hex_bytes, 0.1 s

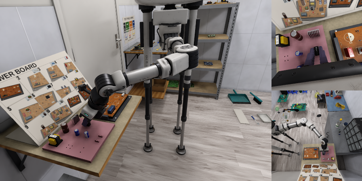R -238 417 521, -53 83 17, 31 0 95, 16. Base. Camera 437, -3 47 88, 100 6 0

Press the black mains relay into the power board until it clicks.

800800800800800800F07800800800
